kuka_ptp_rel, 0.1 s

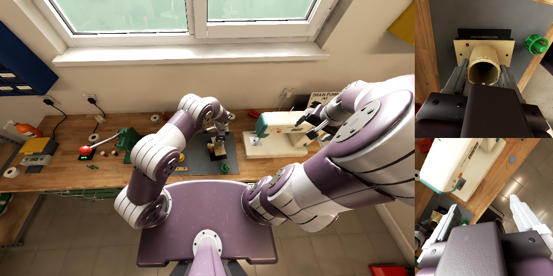R joints 43 -6 2 125 0 40 0, 304 -411 441, 24 -21 -95, -68 -73 -1, 94. L joints -36 45 27 72 0 35 -54, 434 -82 152, 0 0 -100, -100 0 0, 56. Torso joints 883. Base. Camera 10 -3 883, 52 -1 -86, -2 -100 0

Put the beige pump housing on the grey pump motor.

L: GRIP(39.5)
